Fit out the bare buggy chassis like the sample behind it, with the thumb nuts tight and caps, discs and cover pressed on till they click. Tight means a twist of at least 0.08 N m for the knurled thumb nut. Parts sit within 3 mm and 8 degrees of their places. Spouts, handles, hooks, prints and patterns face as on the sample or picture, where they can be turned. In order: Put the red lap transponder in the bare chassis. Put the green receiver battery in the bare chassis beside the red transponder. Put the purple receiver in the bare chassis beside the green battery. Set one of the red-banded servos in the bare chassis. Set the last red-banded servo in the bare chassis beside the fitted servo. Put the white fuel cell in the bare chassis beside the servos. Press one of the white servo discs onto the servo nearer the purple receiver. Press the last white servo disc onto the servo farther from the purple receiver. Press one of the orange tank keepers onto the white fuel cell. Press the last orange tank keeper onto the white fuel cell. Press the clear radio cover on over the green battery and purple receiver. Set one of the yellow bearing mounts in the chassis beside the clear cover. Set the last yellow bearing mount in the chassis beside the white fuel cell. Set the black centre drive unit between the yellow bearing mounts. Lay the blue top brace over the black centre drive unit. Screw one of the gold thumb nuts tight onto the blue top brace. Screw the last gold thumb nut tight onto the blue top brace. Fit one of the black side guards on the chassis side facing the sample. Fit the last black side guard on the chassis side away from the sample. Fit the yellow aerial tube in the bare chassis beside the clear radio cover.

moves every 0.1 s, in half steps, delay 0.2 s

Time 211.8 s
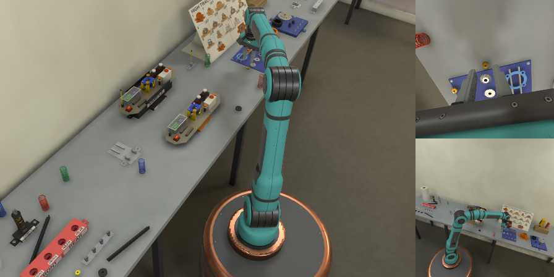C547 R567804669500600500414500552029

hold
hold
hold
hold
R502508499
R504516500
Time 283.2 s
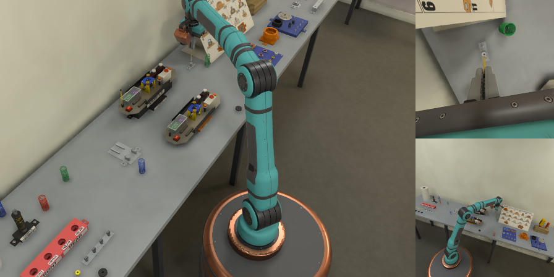C547 R497783666500600500586500450004

R483464376
R483480367
R482490365
R483494364
R482494365
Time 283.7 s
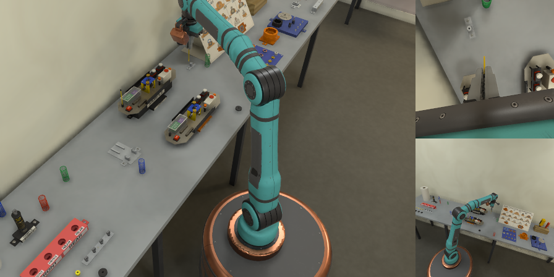C547 R493774644501600500586500450004

R482496365
R481496363
R482496362
R482494362
R483494364
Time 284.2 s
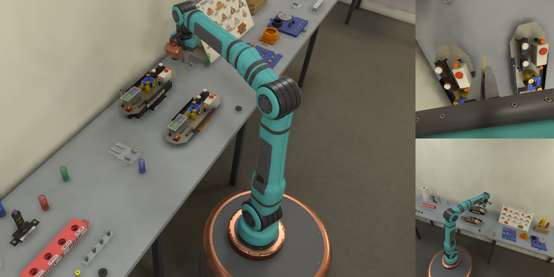C547 R489773616501600500586500450004

R482496365
R482496365
R482496362
R482494362
R482494362
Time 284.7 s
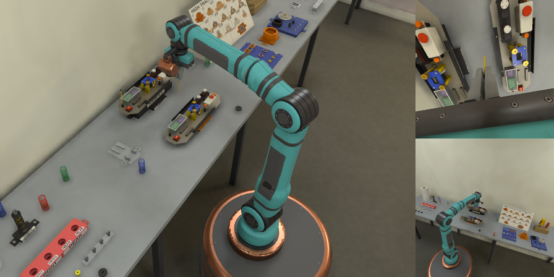C547 R485773588501600500586500450004

R481496365
R480500366
R482508369
R484530389
R489552414
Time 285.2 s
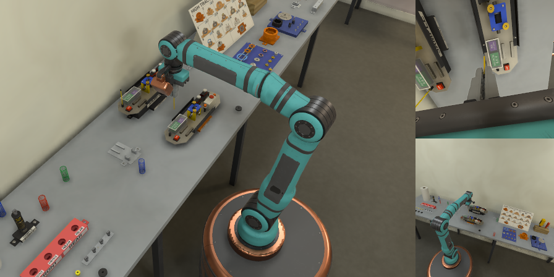C547 R480773557501600501586500450004

R492564447
R497558471
R500540488
hold
hold
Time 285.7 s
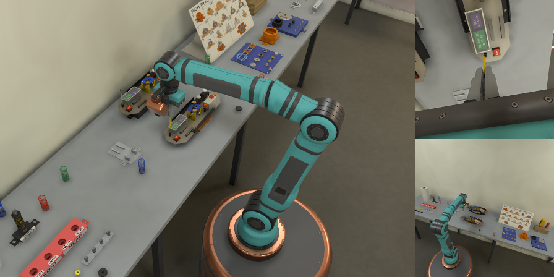C547 R479783545501600500586500450004

hold
hold
R502502499498500501500
R502506499497500502500
R502510499
R502512499
